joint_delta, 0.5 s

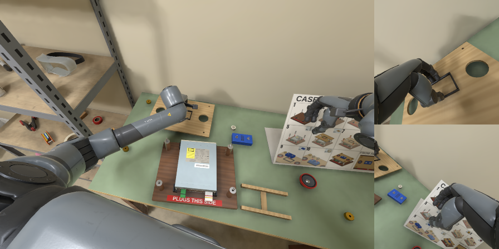R joints 46 89 -54 131 59 -55 52, 543 -238 1083, -2 -1 -100, 98 22 -2, 30, tips 17 24 123, 26 70 124, 6 70 125, -13 40 67. L joints 23 38 -40 90 14 -62 57, 629 232 868, 0 0 -100, -98 -19 0, 36, tips 15 -22 123, 26 -73 124, 6 -78 124, -14 -43 57. Torso joints 747. Base. Camera 120 24 1494, 56 20 -80, 34 -94 0

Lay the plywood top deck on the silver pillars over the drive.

R499503501502500502501501t500500500i500499500m500500500r500500500 L503517521567519433495485t507452476i498525492m500527490r500500500 B500500500
